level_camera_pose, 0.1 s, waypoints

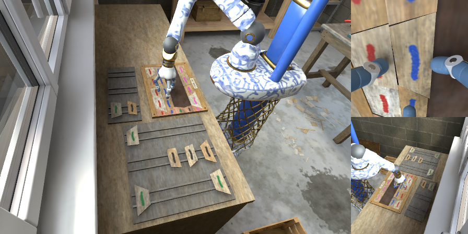R 17 760 836, -4 98 -20, 96 -2 -29, 67, tips 0 -36 147, 33 17 146, -45 26 147. Base. Camera 781, 7 76 65, 100 -10 0
R504690459496598480596498471067t500500500i500500500m500500500 B500500500

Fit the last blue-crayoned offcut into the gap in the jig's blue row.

R504690459496598479596498471068i501501501
